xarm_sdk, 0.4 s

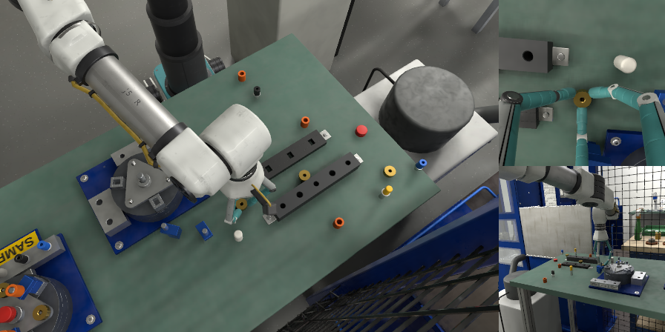R 701 -115 15, 0 0 -100, -34 -94 0, 21, tips 0 -16 198, 14 9 199, -15 9 199. Base. Camera 918 -209 742, -36 19 -91, 48 88 -1
arm.set_servo_cartesian([701.1, -115.4, 15.3, -179.9, 0.3, -19.6])
arm.set_gripper_position(100)
arm.move_thumb(0.0, -15.9, 198.4)
arm.move_index(14.4, 9.1, 198.9)
arm.move_middle(-14.6, 8.8, 198.8)
base.move(0.0, 0.0, 0.0)

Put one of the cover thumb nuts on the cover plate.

arm.set_servo_cartesian([695.3, -126.9, 45.0, -179.9, 0.4, -12.6])
arm.set_gripper_position(29)
arm.move_thumb(0.0, -6.7, 195.4)
arm.move_index(1.7, 1.4, 194.4)
arm.move_middle(-2.6, 1.3, 194.3)
